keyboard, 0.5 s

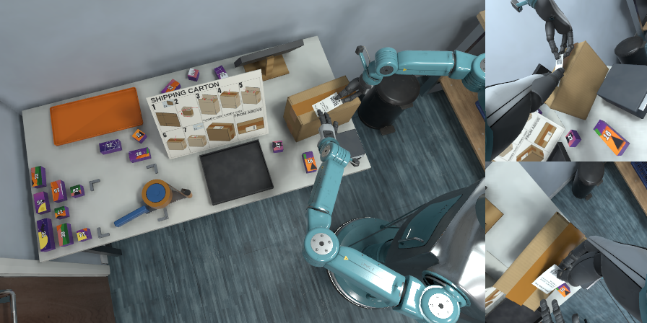R 339 1207 615, -78 56 -29, 53 83 18, 0, tips 16 40 124, 22 51 125, 5 52 123. L 267 1239 459, -11 99 7, -6 7 -100, 30, tips 55 -104 74, 26 -143 97, 4 -154 102. Base. Camera 2226, -1 96 30, 100 1 0

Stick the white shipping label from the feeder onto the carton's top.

R> d1 f5 w1 L> d1 f23 w23
